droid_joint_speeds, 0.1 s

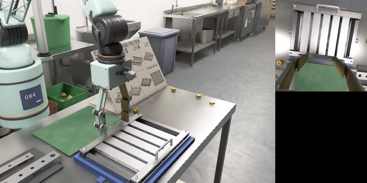R joints 5 42 102 0 36 -5, 809 -65 943, 0 0 -100, 0 -100 0, 112. Torso joints 153. Base. Camera 1357 -640 1422, -56 73 -41, 79 61 0

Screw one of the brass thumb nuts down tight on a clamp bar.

[0.00, -0.09, -0.03, 0.00, 0.13, 0.00, 0.37, 0.000, 0.000, 0.000, 0.00]
